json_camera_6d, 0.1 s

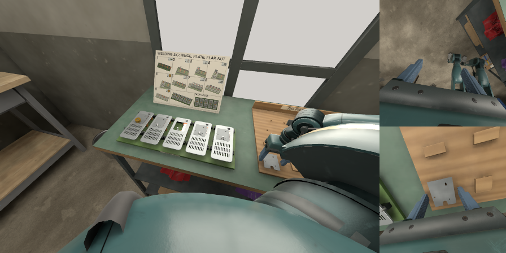R 327 133 502, -1 69 72, 97 19 -17, 71. L -419 167 218, 0 70 72, 92 -27 26, 94. Base. Head -25 46. Camera 482, 0 -70 -72
{"right": {"position": [0.327, 0.133, 0.502], "rotation": [0.257, -0.694, 0.673, 0.966, 0.191, -0.172], "gripper": 0.071}, "left": {"position": [-0.419, 0.167, 0.218], "rotation": [-0.380, -0.663, 0.645, 0.925, -0.275, 0.263], "gripper": 0.094}, "base": [0.000, 0.000, 0.000], "head": [-0.439, 0.799]}

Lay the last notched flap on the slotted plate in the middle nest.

{"right": {"position": [0.327, 0.134, 0.503], "rotation": [0.257, -0.695, 0.672, 0.966, 0.191, -0.172], "gripper": 0.071}, "left": {"position": [-0.419, 0.167, 0.218], "rotation": [-0.380, -0.662, 0.645, 0.925, -0.275, 0.263], "gripper": 0.094}, "base": [0.000, 0.000, 0.000], "head": [-0.439, 0.800]}
